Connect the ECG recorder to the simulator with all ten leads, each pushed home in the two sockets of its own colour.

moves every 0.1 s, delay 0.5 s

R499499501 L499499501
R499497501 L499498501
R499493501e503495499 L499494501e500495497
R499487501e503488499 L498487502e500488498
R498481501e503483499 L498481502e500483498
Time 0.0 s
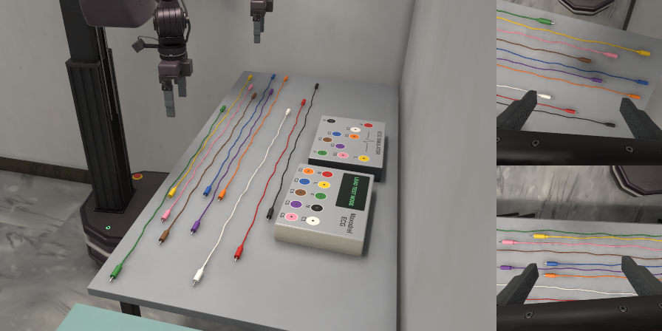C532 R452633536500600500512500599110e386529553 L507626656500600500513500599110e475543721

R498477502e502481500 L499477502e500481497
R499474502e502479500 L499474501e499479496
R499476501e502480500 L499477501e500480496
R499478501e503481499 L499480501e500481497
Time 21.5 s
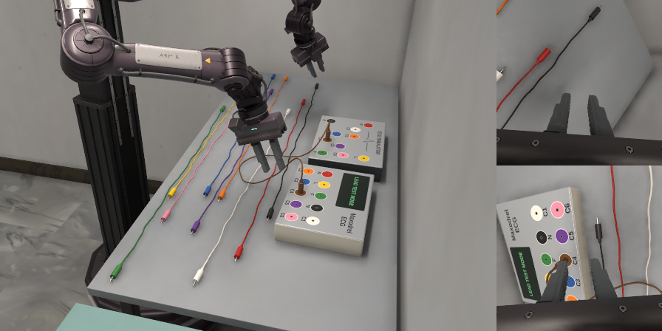C532 R514656494532592479411537527030e422574471 L557651638534588533584455532023e500557676

R496515501486490514500 L503521535512519512500
R497511500488492512500 L501515526512516510500
R497507500491494509500 L500509517510512507500
R497503500494497505500 L500504508506508503500
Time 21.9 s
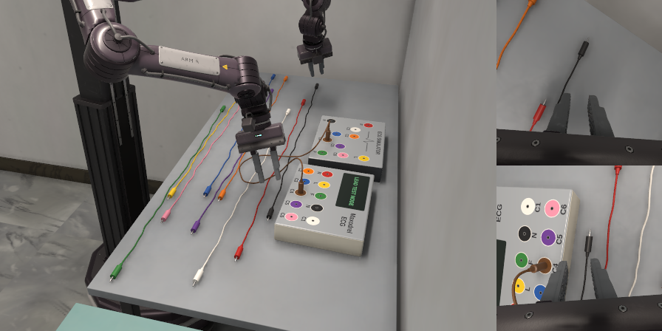C532 R512664494521591463403524502030e432576477 L559661659517590540598479506023e501555676

R498500500498499502500
hold
hold
hold
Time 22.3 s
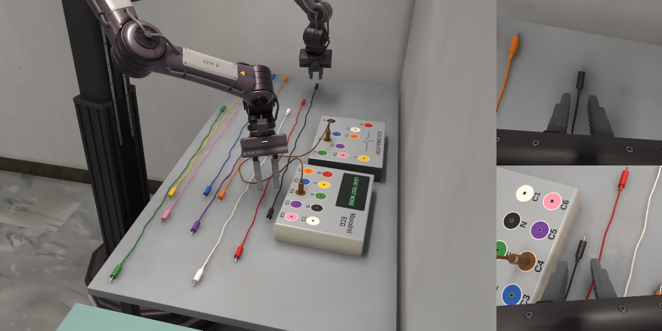C532 R511670495511585448401503486030e442578487 L561670674513585551598498479023e503560671

hold
hold
L498499499
hold
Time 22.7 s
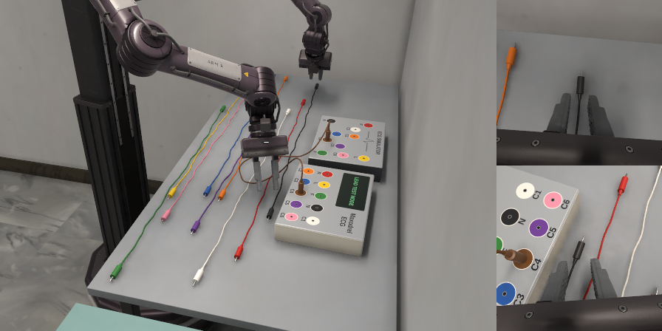C532 R510671495509583445401499484030e444579490 L561671675514583553597500474023e504561669

hold
R498500499
hold
R499502496498500499500 L500501504503500499500
R501508486492500498500 L503507513509500498500
R502515480487500498500 L505514517513500497500
R502519483487500498500 L504518514512500496500
R502519489490500497500 L502519509509500497500
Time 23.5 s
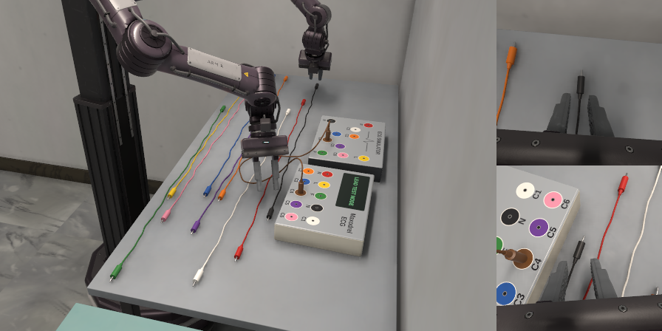C532 R510671495509583445401500484030e444579490 L561671675514584553597500474023e504561669

R500516495 L499516505505500498500
R499512498 L498511501
hold
hold
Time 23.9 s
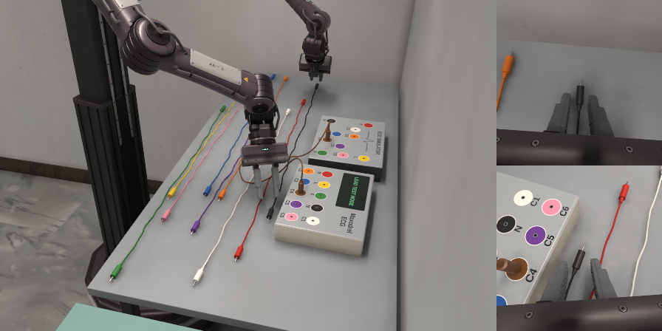C532 R511675490510577437401499484030e447578493 L562674680516577562597501475023e505565664

hold
R498502500501500500471 L499499499500500500478
hold
hold
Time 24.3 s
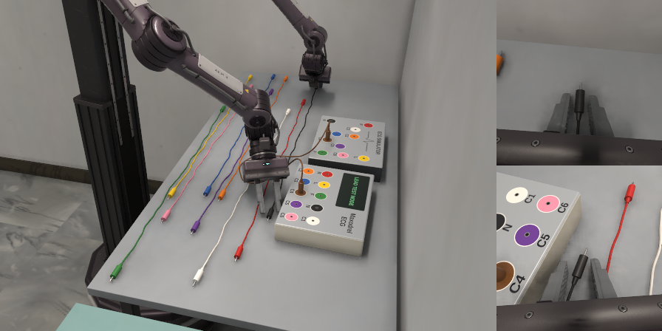C532 R512682487511570430401500484030e450580501 L563682682518570569597500475023e505572655

hold
hold
hold
hold
hold
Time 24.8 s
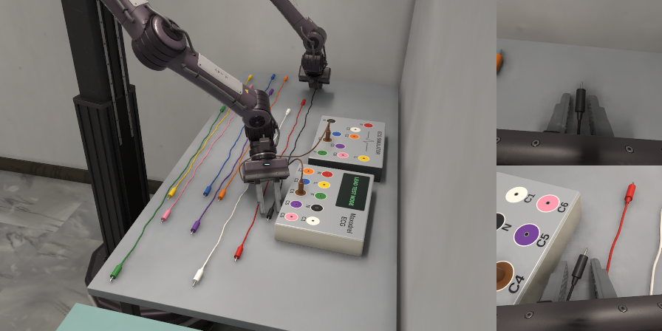C532 R512682487512570430401500484030e450580502 L563682682518570569597500475018e505572654

R499492500 L499489499
R497481500 L497477499499499500500
R488470501503502498500e489493471 L486467498496498499500
R478464503507505496500e478496465 L474462497493497498500
R466467503510507494500 L461466495490495497500
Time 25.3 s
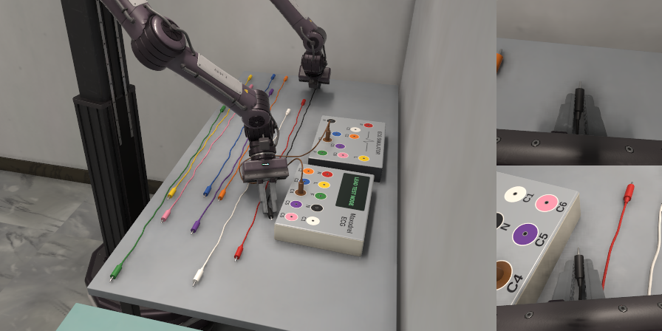C532 R512682487511570430401500484012e450580502 L563682682518570569597500475012e505572654

R455477503512509492500 L450477492487493497500
R449487504514510491500 L444488491485492497500
R447493505514511490500 L442495491484491497500
R447497505514510490500 L442499489484491496500
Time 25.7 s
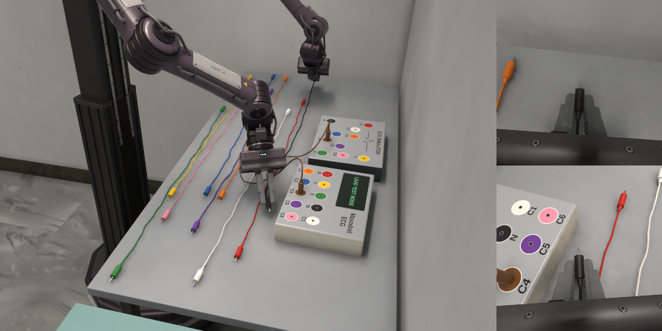C532 R509673488512573433401503486012e447578493 L560672681518573566597498476012e504566664

R447499505515510491500 L442500487484492496500
R460494504515510491500 L452496476484492496500
R479485501515510490500 L467490462484492496500
R505481496515510490500 L488487453484492497500
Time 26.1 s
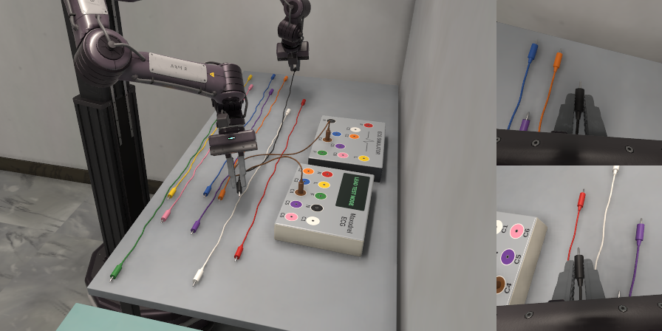C532 R490664490514583446401517501012e427579478 L539663678516584552599489487012e496551683

R526481493514510490500 L508486449484493497500
R536482492514510490500 L518486447484492496500
R538482492514510490500e505493496 L519487448484492496500
R538483492515510490500 L519487448484493496500
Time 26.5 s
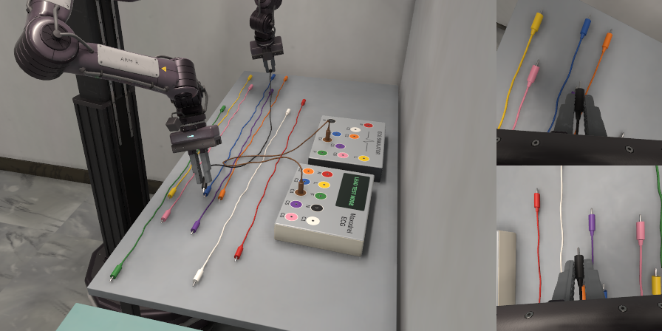C532 R471662492520591462407529521012e406570465 L517662669517593533598481503012e489537691

R538484492515510490500 L518487448484493496500
R538485492514510491500 L518488447484492496500
R539487492514510491500 L519489447484492495500e508513493
R540490492515510491500 L520489448484492495500
